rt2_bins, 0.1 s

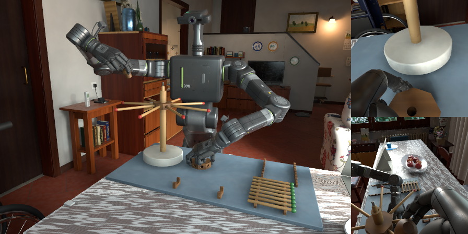R 489 -201 409, -51 39 -76, 53 84 8, 29, tips 15 25 125, 24 70 125, 6 69 125, -10 43 56, -22 42 51. L 448 117 34, -41 -11 -91, -26 96 0, 76, tips 16 -4 125, 24 -97 127, 6 -93 125, -9 -40 62, -21 -40 56. Base. Camera 1424 279 476, -93 -27 -24, -28 96 1

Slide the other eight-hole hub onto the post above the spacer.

0 128 128 128 128 128 128 215 128 128 128 128 128 128 128 128 128 128 128 128 128 128 128 129 130 139 127 127 130 92 128 128 128 128 128 128 128 128 128 127 128 127 128 128 128 128 128 128
